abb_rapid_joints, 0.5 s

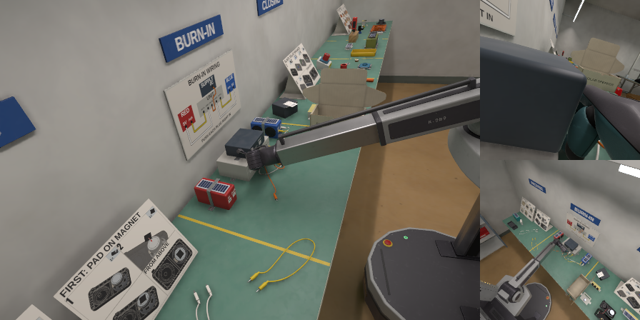R joints -4 73 318 -57 -87 139, 828 -124 34, 28 -42 -86, -45 -85 27, 0, tips 13 39 103, 19 56 103, 7 33 70, -8 29 64, -17 31 56. Torso joints 702. Base. Camera 565 873 785, 29 -76 -58, -96 -25 -15
MoveAbsJ [-4.4,73.0,317.9,-57.4,-87.3,138.5], vmax, fine, tool0;
g_MoveTo 0.0;
Set_thumb [12.5,39.1,102.6];
Set_index [19.4,56.3,102.9];
Set_middle [6.7,32.6,69.7];
Set_ring [-7.6,28.9,64.2];
Set_little [-16.7,30.8,56.3];
Set_torso [701.8];
Set_base [0.0,0.0,0.0];

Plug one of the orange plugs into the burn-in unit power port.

MoveAbsJ [-4.5,73.0,312.5,-57.3,-87.3,138.3], vmax, fine, tool0;
Set_thumb [21.5,59.8,87.4];
Set_index [24.4,35.3,85.3];
Set_middle [6.7,32.8,69.6];
Set_ring [-8.1,28.4,63.1];
Set_little [-16.2,30.8,57.1];
Set_base [0.4,0.0,0.0];
